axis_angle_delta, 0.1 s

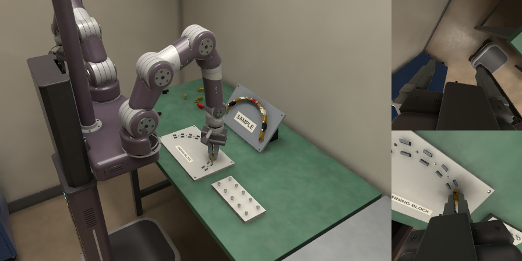R 356 -183 884, 0 0 -100, 69 -72 0, 11. L 14 607 998, 0 0 -100, 45 -89 0, 94. Base. Camera -244 -1032 1753, 42 69 -59, 86 -52 1

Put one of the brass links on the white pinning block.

right position: 0.0 0.0 0.0; rotation: -0.72 -0.69 -0.03 0.1; gripper: 0.0
left position: 0.0 0.0 0.0
base: 0.0 0.0 0.0
